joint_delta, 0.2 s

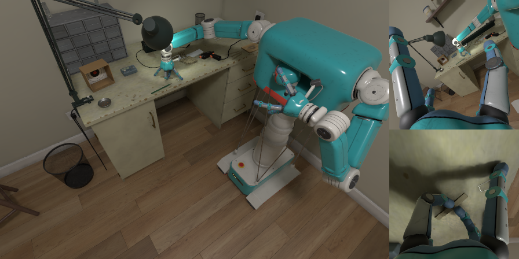R joints 18 75 -17 80 77 -86 -43, 401 -605 752, -1 0 -100, 74 68 -1, 5, tips 0 -9 111, 87 0 116, 0 10 111, -89 0 114. L joints 34 24 -2 135 -87 70 -97, 342 65 1074, 5 -100 -7, -99 -6 13, 126, tips 0 73 123, 97 0 108, 0 -73 123, -97 0 108. Torso joints 354. Camera 881 372 1540, -37 -52 -77, -82 57 1

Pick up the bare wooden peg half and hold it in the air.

R499508505510504495506495t500502498i500500499m500496497r505500503 Lt500500500i499500501r501500501
